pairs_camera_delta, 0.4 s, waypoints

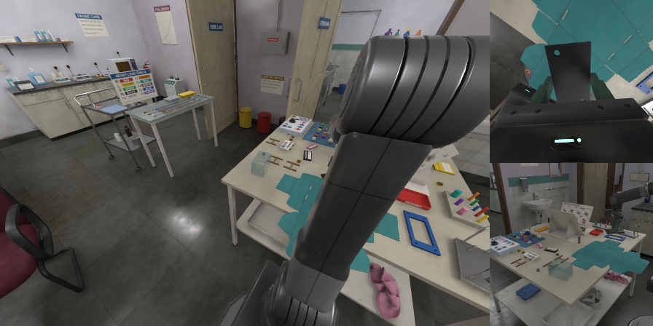R 357 77 627, 0 78 62, 99 -10 13, 67. Base. Head 34 38. Camera 677, 0 -79 -62

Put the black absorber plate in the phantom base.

position x=+128 y=+46 z=-34 rotation rx=-0.3 ry=+10.5 rz=+8.2 grip=-10 | base forward=+0 left=+0 turn_left=+0.0
